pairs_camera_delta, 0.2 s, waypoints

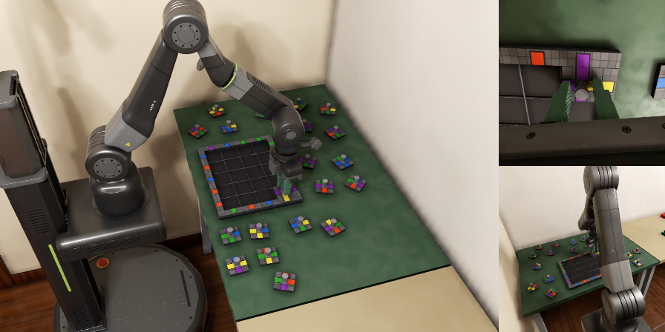R 100 61 1455, 0 73 69, 40 63 -66, 27. Base. Camera 1079, 0 -73 -69

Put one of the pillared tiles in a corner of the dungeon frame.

position x=+1 y=+0 z=+0 rotation rx=+0.1 ry=+0.0 rz=+0.0 grip=+9 | base forward=+0 left=+0 turn_left=+0.0
